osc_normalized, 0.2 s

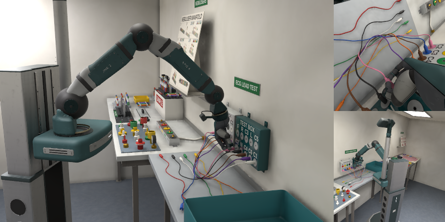R 619 216 124, 55 -40 -73, -25 76 -60, 0, tips 18 36 106, 19 56 109, 6 45 63. Base. Camera 653 -1091 575, -21 95 -22, 98 22 0

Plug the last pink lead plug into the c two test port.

[0.006, 0.011, 0.010, 0.000, 0.000, 0.000, 0.99, 0.000, 0.000, 0.000, 0.000, 0.000, 0.000, 0.000, 0.000, 0.000, 0.000, 0.000, 0.000]
